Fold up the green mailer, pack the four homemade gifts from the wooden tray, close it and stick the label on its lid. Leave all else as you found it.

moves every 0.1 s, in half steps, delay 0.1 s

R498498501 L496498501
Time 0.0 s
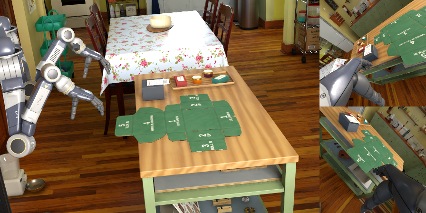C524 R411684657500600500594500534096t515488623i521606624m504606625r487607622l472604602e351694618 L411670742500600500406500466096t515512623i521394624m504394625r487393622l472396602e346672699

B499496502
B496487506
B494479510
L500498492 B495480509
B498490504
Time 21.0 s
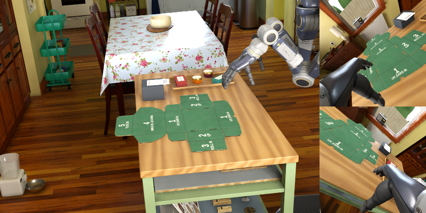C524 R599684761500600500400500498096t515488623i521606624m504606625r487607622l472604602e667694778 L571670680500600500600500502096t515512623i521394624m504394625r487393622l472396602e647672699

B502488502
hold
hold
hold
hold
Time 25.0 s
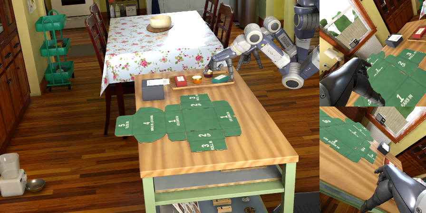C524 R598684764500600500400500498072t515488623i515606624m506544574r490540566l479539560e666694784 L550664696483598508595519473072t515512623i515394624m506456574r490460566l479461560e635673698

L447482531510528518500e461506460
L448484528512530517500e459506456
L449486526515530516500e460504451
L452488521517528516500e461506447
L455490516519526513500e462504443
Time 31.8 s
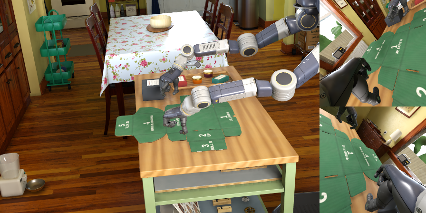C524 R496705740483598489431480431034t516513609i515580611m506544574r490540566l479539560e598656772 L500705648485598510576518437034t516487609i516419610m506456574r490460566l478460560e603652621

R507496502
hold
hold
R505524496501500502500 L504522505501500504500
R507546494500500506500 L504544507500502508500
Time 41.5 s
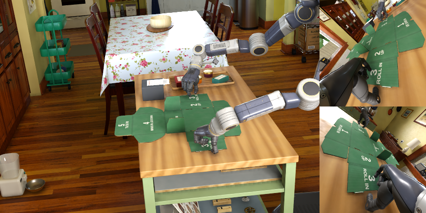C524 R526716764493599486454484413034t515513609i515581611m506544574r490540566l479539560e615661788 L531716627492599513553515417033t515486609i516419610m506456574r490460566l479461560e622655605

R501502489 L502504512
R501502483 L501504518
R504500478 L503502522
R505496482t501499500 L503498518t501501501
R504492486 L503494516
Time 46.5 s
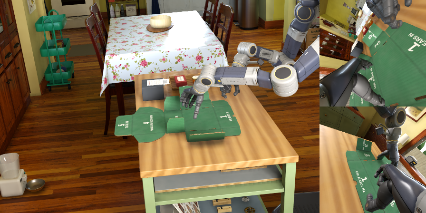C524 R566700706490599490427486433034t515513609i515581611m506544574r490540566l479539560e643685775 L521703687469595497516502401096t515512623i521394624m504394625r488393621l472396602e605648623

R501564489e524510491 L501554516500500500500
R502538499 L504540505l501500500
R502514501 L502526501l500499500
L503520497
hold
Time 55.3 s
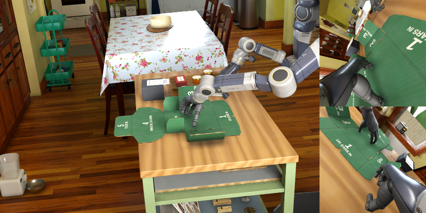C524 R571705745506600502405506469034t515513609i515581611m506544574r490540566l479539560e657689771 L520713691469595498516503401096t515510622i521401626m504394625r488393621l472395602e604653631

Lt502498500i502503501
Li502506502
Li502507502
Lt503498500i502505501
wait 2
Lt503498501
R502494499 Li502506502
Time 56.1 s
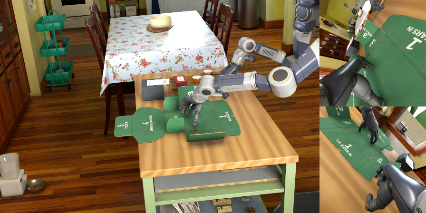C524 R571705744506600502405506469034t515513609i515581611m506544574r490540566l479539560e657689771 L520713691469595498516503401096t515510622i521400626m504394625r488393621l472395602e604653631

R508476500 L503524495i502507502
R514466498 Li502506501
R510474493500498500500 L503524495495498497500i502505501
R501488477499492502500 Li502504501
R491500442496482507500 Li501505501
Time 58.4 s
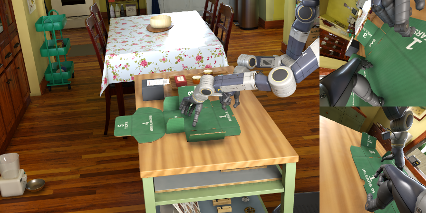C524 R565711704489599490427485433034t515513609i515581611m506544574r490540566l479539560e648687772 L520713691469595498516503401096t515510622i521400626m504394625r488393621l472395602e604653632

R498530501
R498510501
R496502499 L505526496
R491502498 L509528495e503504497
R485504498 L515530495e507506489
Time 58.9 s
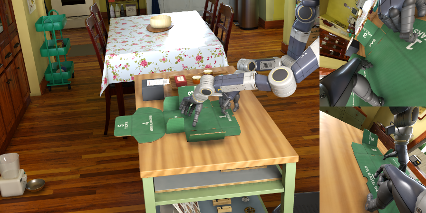C524 R565716704489599490427485433034t515514609i515581611m506544574r490540566l479539560e649687771 L520713691469595498516503401096t515510622i521400626m504394625r488393621l472395602e604653632

R479502500 L520532496
R481502499 L520532496
R485504500 L518532497i504509502
R489506499 Li506509502
Rt494504500 Lt511500501i507509502
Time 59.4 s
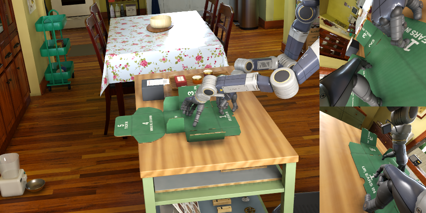C524 R562716704490599490427486433037t520510610i515581611m506544574r490540566l479539560e645686772 L521713691467594497517503402096t509509622i516399625m504394625r488393621l472395602e605654629

Rt493505500 Li508510503
R491506498t493506499 Li508511503
Rt492506499 Li509510503
Rt491507499 Lt512499501i509509502
Rt491507498 Li509509502
Rt491508498 Lt512500501
Rt491508498 Lt512500501i509509502
Rt491509497 Lt513500501i509510502
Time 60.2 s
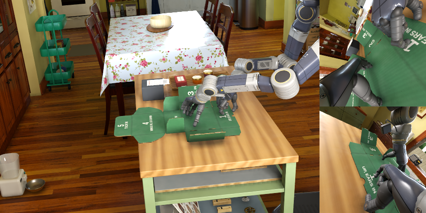C524 R562716703490599491427487433037t518511610i515581611m506544574r490540566l479539560e645686772 L521713691467594498518504402096t510509622i518400625m504394625r488393621l472395602e605654629

Rt491509497
Rt490509497 Li509511503
Rt490509497
Rt490510497 Li509510502
Li509509502
hold
R484504501
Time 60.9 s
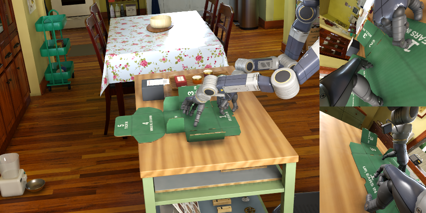C524 R563716703491599491427487433036t517512609i515581611m506544574r490540566l479539560e645686772 L521713691467594498518504402096t512509622i521400626m504394625r488393621l472395602e605654629

Rt492511497 Li508508502
hold
Li508508501
Rt492511496 Li508507501
Rt492512496
Rt493512496 Li507507502
Li507509502
Li507508502
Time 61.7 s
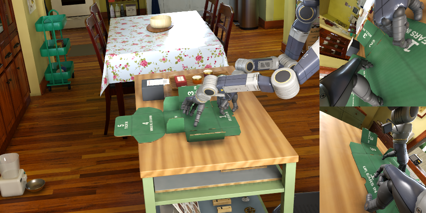C524 R563716704491599491427487433035t517512609i515581611m506544574r490540566l479539560e645686772 L522713691467594498518504402096t512509622i522399626m504394625r488393621l472395602e605654629

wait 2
R483500499
R481496499497498505500t494511497 Li506508502
R481490499495498506500
R484486501496498507500
R484482501496498507500 Lt510499500
R484478501495498510500
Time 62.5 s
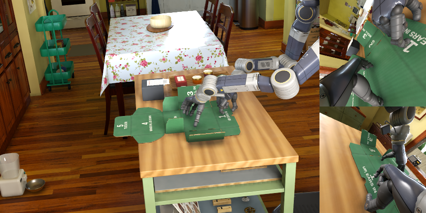C524 R562715703489599488428484433035t517512609i515581611m506544574r490540566l479539560e646687772 L521713690467594498518504402096t512510622i521399626m504394625r488393621l472395602e605654628

R484472501493496512500 Li506507501
R483472499494494514500 Lt509499501
R483476499494494514500
R485480498495494512500
R485488498t494511497 Li507508502
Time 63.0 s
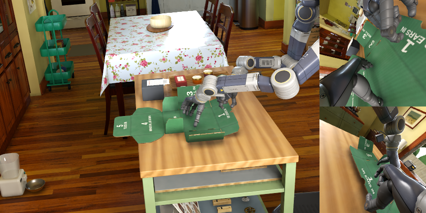C524 R561709703480597483431474432035t518512609i515581611m506544574r490540566l479539560e649688771 L521713690467594498518504402096t512510622i520399625m504394625r488393621l472395602e605654628

R485494498497498505500 Li507509502
Rt495511497
R487500500 Li507510502
hold
hold
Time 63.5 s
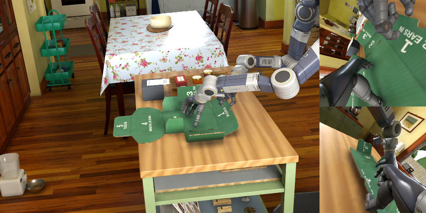C524 R561707703478596481433471432034t518513608i515581611m506544574r490540566l479539560e650688771 L521713691467594498518504402096t512510622i521400625m504394625r488393621l472395602e605654628

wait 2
Rt495510498
R486494496500496506500
R484478494499486517500t495510499e493492517 L511532497
R481468493495478525500 L509532495
R477466494492474530500 L505530494494502495500
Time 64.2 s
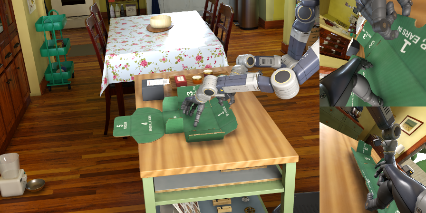C524 R560705703474594480438468429032t516515608i515581611m506544574r490540566l479539560e649687773 L521713691467595498518504402096t512511622i521400625m504394625r488393621l472395602e605654629

R473472494490472530500t497508500 L503530495
R467478495489468533500 L505530494
R459486502487466533500t498504501e469484530
R447492518483466532500t498501501e466488512 L507530494i504509502
R440494529482470530500t498498501 L507530494
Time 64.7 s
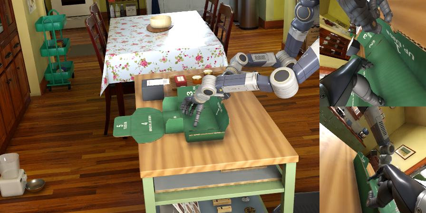C524 R552697701457582462470448420026t515521608i515581611m506544574r490540566l479539560e645684780 L521713691468595498518504402096t515511622i523400625m504394625r488393621l472395602e605653629

R436504530484480524500t498496501 L505530494i503509502
R439518525489488514500t498495501 L502528493t505498500i502509502
R447534518t498494501 L500528494
R457540515t498493501 L500526494
R474530510t498492501 Lt503498500i501510502
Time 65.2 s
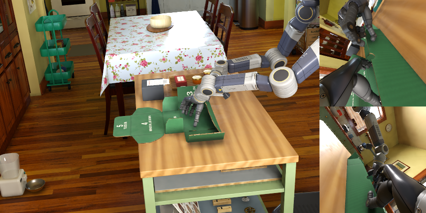C524 R538700707452569446493436424028t515519609i515581611m506544574r490540566l479539560e633680779 L520713690468595498517504402096t517511622i524400626m504394625r488393621l472395602e604653630

R487516506t498492500 Lt502498500i500510502
R493510504t497491500 L501526496
R504500501t497490500 Li499510502
R529480493t498490500
R555468481501502498500t499492500e551518510 Li498510502
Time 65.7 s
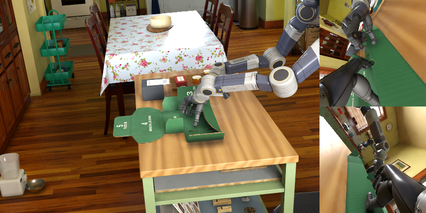C524 R536702708451570447493437423033t515515609i515581611m506544574r490540566l479539560e632679778 L520713690469595498517504401096t516511622i524399626m504394625r488393621l472395602e604653630

R568476475507510489500e561520509 Lt502497501
R568490475511518482500t501499500 Li498509502
R560500476513526473500t501502500 Li498509502
R551506481515532468500t501505500
R544508499518538463500t500505500 Li500507501
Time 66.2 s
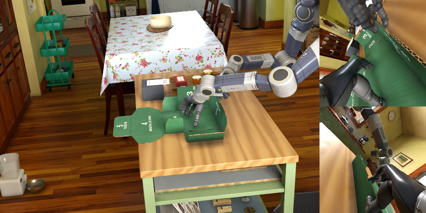C524 R553697703455579459475445421039t515508609i515581611m506544574r490540566l479539560e647685779 L520713691469595498516503401096t516512622i521401626m504394625r488393621l472395602e604653630

R538510522517544459500
R531514555516550457500 Li501506501
R528516586516552456500 Li501507502
R521518617518554455500
R515520640518554455500
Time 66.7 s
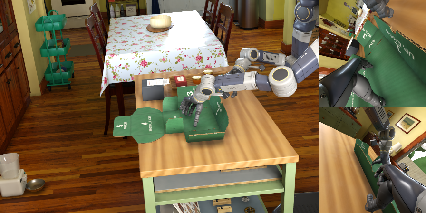C524 R565701713478597487428475435034t515513609i515581611m506544574r490540566l479539560e656689771 L520713690469595497517503401096t517511622i520401626m504394625r488393621l472395602e604652631

R510518629514546464500 Lt501497501i502506501
R505512599511532474500 Li502505501
R500508563509520483500 Li502504501
R498506534505510490500 Li503503501
R496504516 Li503503500
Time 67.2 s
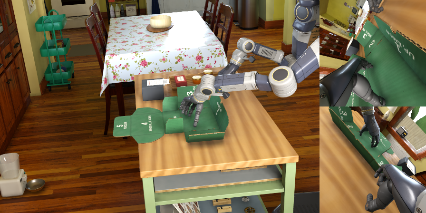C524 R568704743505600501406505465034t515513609i515581611m506544574r490540566l479539560e654688773 L520713691469595497517503402096t517512622i520402626m504394625r488393621l472395602e604652630

Lt500497500i503502500
R498502501502500499500
R499500498 Li502505501
R499500498e500498506 Li502506502
Re500498506 Li502507502
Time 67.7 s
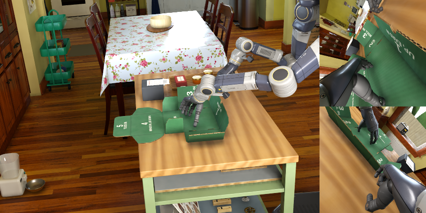C524 R568705745506600503406507467034t515513609i515581611m506544574r490540566l479539560e654687774 L520713690469595497518503402096t517511622i520400625m504394625r488393621l472395602e604652630

Li503506502
Li503504501
Lt499497501
hold
R498502499 Li503503501
hold
Li503502500
hold
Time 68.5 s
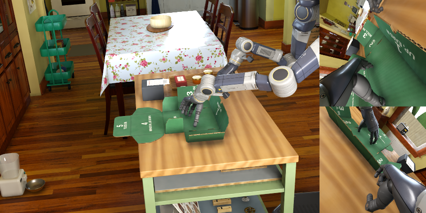C524 R568705745506600503406507467034t515513609i515581611m506544574r490540566l479539560e653687775 L520713690469595497518503402096t517511622i521401626m504394625r488393621l472395602e604652630

Lt498497500i503501500
Li503504501
Li503505502
hold
Rt500500501i500501502m500500501 Li503504501
Rt502495508i500507509m499501513r499500503l500499501 Li503503500
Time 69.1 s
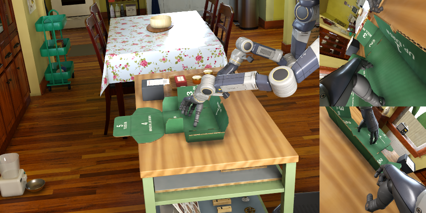C524 R568705744506600503406507467034t515513609i515581611m506544574r490540566l479539560e653687775 L520713690469595497518503402096t517511622i521401626m504394625r488393621l472395602e604652630

Rt502487513i502517513m498515535r499500526l501498516 Lt498497501i503502500
Rt498480512i503521510m498545546r497531552l499512540
Rt497481505i505516503m499553534r498562549l494544545 Lt498497501i503505502
Rt501488500i504507500m500544514r499556527l492564524 Li503506502
Rt501495499m500523502r500533504l495548503 Li503504501
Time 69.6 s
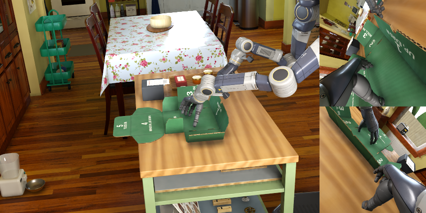C524 R568705744506600503406507467085t514493624i518604624m504582623r488568619l477552601e653687775 L520713690469595497518503402096t515511622i521400626m504394625r488393621l472395602e604652630

Ri501500500m500511500r500515498l499522495 Li503503500
Rm500507499r500510498l500507497 Li503502500
R496500499t499512502i500495502m500495500r500497499l500486504
R489498499t500518502i500487502m500489500r500489500l500491504
R481496499t500516501i500485501m500488500r500489500l500492503 Li503504501
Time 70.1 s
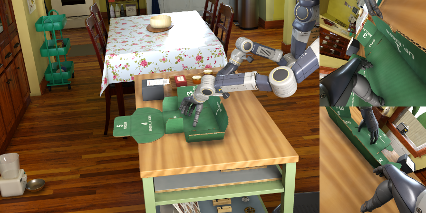C524 R568705745506600503406507467096t515491623i521605624m504605625r488604622l472598606e653687775 L520713690469595497518503402096t515511622i521400625m504394625r488393621l472395602e604652630

R471494500t500511500i500489500m500489500r500489500l500492501
R464492498t500509500i500492499m500488500r500489500 Li502505501
R457492496499500498500i500490500m500489500r500489500 Li502506502
R450492492500500494500t500503500i501500500m500501500r500496500l500502500 Li502507502
R442490488503498489500t500512499i500496500m500500499r500497500l500501500 Lt501497500
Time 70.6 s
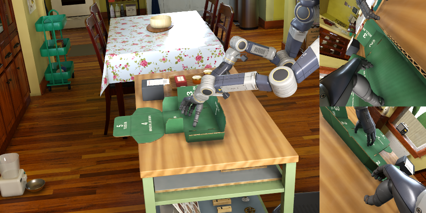C524 R560703744507600503406508467058t515511625i521585625m504583626r488585622l472583609e644683780 L520713690469595497518503402096t515511622i521400626m504394625r488393621l472395602e604653630

R440488481504498486500t501523496i500491499m500497499r500498500l501499500
R445488469506498486500t502527494i500486499m500493499
R456490459505498488500t500490501i501500500m500498501l500499500 Lt501497501
R472492448503498491500t499481503i500506501
R485496444502502493500i500509501e456474480
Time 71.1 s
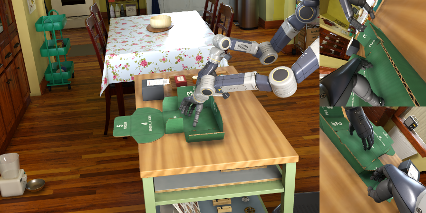C524 R546700737519598507408520466028t516533622i521573625m504579625r488581622l473583609e621671781 L520713690469595498517503402096t515511622i521401626m504394625r488393621l472395602e604653630

R499498442501512498500i500506500m500501500
R510500443502516499500 L505524494495500497500
R522504447500512500500
R530508455
R538514468
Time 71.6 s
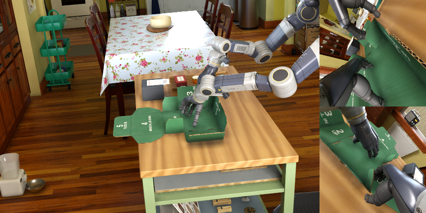C524 R547699722523597506406524474053t515514625i521583625m504581626r488581622l472583609e615669775 L520713690469595498518504402096t515511622i521401626m504394625r488393621l472395602e604653630

R541516475i501500500 Lt502497500
R535514485i501499500
R520506492i501498500
R497486497
R479462498i500497500
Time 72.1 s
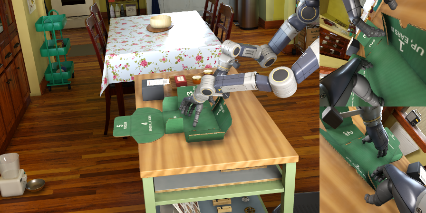C524 R556702716523597506406524475053t515514625i521583625m504581626r488581622l472583609e619673773 L520713690469595498518503402096t515511622i521400626m504394625r488393621l472395602e604653630

R475444501 Lt503498501
R479438506
R487446506e470468503
R493458504
R495474504
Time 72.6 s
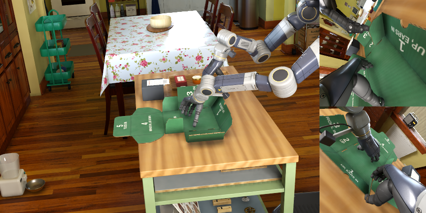C524 R551688716523597506406524474052t515514625i521580625m504581626r488581622l472583609e611666773 L520713690469595498517503402096t515511622i521401626m504394625r488393621l472395602e604653630

R496488501
R498496501
hold
Lt503498500
hold
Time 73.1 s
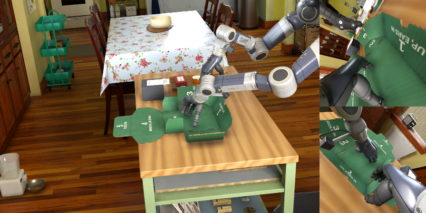C524 R551684717523597506406524474052t515514625i521580625m504581626r488581622l472583609e609664773 L520713690469595498517503402096t515511622i521401626m504394625r488393621l472395602e604653630

hold
Lt504498501
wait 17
Li502506501
hold
hold
Rt500499500i500501500l500501500 L505520494t503495502i502507502m500501500r500502500l500501500
Rt500491500i500509500m500509500r500509500l501506500 L505500494t501482503i501511501m500509500r500510500l500507504
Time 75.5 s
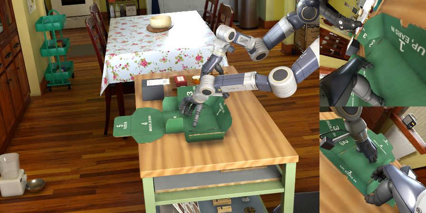C524 R550684717523597506406524474052t515514625i521580625m504581626r488581622l472583609e609664773 L520713690469595498517503402096t515511622i521400626m504394625r488393621l472395602e604652630

R498500499500498500500t500482500i500516500m500517500r500516500l501513497 L504472493t500480502i500512500m500512500r500513500l500508505
R493500492497482503500t500480500i499520500m500523500r500520500l500517494 L507428475t499485501i500510499m500512500r500512500
R488500481493462506500t500483498i499514499m500517499l500512495 L511390455t499491500i500506499m500512500r500513500l501508503e503458441
R478502469490436509500i500507498m500509499r500509499l499508496 L520390433t500499500i500503500m500512500r500513500l501507503e509458433
R465504460485414513500i500503499r500505499l499504498 L527412423500498500500t500499500i500505500m500511500r500505500l501511502e522470433
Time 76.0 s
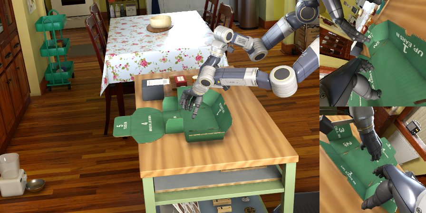C524 R548685715521598507411522461096t515492624i521602625m504603626r488602622l473600604e609663773 L520699685469595496517501402065t515491625i521413625m504409625r488410621l472405607e605648622

R456508457483404513500 L543452428503484495500t500499500i500505500m500505500r500504500
R456510457483404513500e464458477 L561484438505468490500m500503500l500505500
R462510463483416513500i500502499e462456470 L588500444506448484500t500497500l499502500e579548443
R470510471485432511500 L609500446509430481500t500498500i500502500e597578460
R481516479490450507500 L625498450510416478500t501486498i500508499m500505499r500501500e608592484
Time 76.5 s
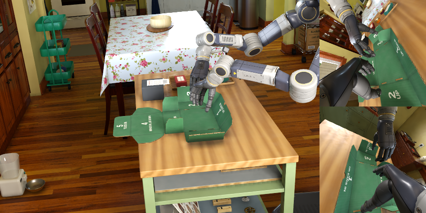C524 R536688704504600503469504405096t515488623i521605625m504606625r488606621l472604602e602655769 L535688666477597492540502408055t515489625i521419626m504419625r488418621l473417609e619649603

R490526488495472506500 L639498448511406476500t500498500i500501500m500501500e612590504
R497546497497490503500 L636498453513406475500t500502500i500498500m500499500
R502576501 L617500465510420478500
R503590503 L585506478506444484500i500498500
R501584504 L552518491503474491500
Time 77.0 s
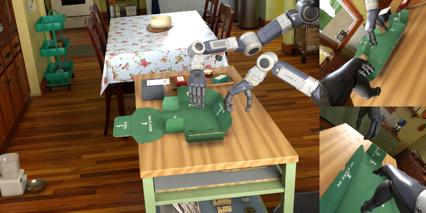C524 R533699700500600498493498400096t515488623i521602625m504606625r488606621l471604602e599653762 L570687653502600497594497466050t515486625i521421625m504420625r488419621l472417609e648671603

R501566502 L527540498500492494500
R502546499 L517566501e544524520
R502528499 L513572500e546522522
R503522503 L507558502e535518521
R503522503504500499500m499502501 L501538502e521510513
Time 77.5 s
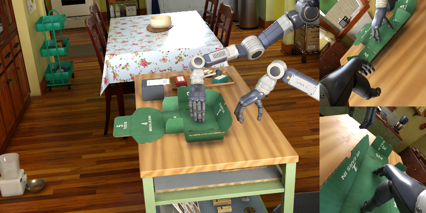C524 R532713700500600497493497400096t515487623i521602625m505605624r488606621l472604602e601656758 L579699651507600499597493478052t515487624i521420625m504419625r488419621l472417609e661678609

R503522503i501505498m499502501 L498522501e510504505
Ri501506498 Le504502501
Ri501507498m498503502
Rt500502501i500505499
Ri500501500m498504502
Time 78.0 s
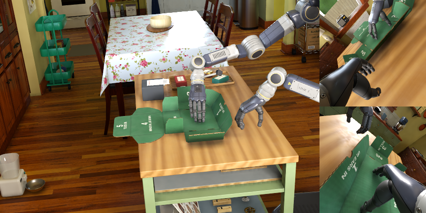C524 R532714700499600496493496400096t515487622i521606624m505605625r488606621l472604602e601656758 L579705652507600498597493478052t515487624i521420625m504419625r488419621l472417609e664679611

Ri500498501
Rt500502500m497505500
Rm497505500
Rt499502500 L495502497
hold
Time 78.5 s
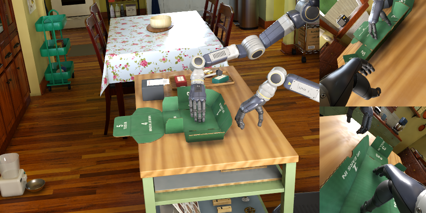C524 R532713700499600496493496400096t515487622i521605624m504606625r488606621l472604602e601656758 L579705652507600498597493478052t515487624i521420625m504419625r488419621l472417609e664679611

hold
Rt499503501
Rt499504501
hold
Rt500505501 L491502498
L475502499
L454500499
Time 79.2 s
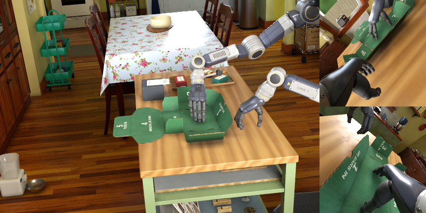C524 R532713700499600496493496400096t515487622i521605624m504607625r488606621l472604602e601656758 L578705651507600498597492478052t515487624i521420625m504419625r488419621l472417609e663679611

L433498499
L425494500499502498500
L432488504498502494500
Rm497501501 L442480509497502490500e416458484
Rm497501501 L450476515496502487500
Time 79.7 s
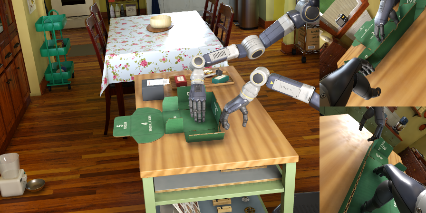C524 R532713700499600497493497400096t516488623i521605624m504608625r488606621l472604602e601656758 L562703652510599497597490477051t515487624i521420625m504420625r488419621l472417609e645673607

Rt499504501 L457476523498504486500
L463480538498504486500
Rm497500501 L474486552497500489500
L489494560498492492500i500498500
Rt499505501 L502500562499486498500
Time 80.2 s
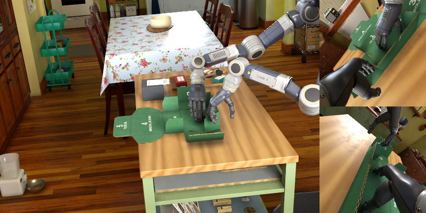C524 R532713700499600496493496400096t515487622i521605624m504607625r488606621l472604602e601656758 L552698660522597494594477476051t515487624i521421625m504420625r488419621l472417609e624662610

L514504559500488500500i501497500e482502524
L524512551500492500500e491506519
L529520541
L533526532
Rm498500501 L530526522
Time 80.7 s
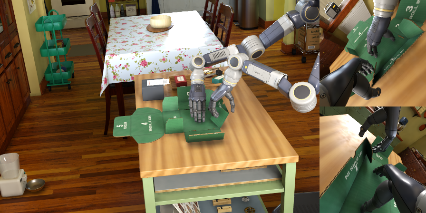C524 R532713700499600497493496400096t515488623i521605624m504607625r488606621l472604602e601656758 L556700675524597496596476485053t515487625i521418625m504420625r488419621l472417609e620664616

L516514512i500501500
L493486504
L479460498i500502500
Rm498499501 L475438493
L481432491i500502500e468462497
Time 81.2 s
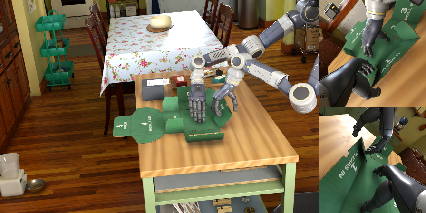C524 R532713700499600497493497400096t515488623i521605624m504607625r488606621l472604602e601656758 L558699678524597496596476485053t515487625i521419625m504420625r488419621l472417609e619664618

L488442493i500501500e474466495
L494460495
L497476497
Rt498504500 L497488497
Rm498498501
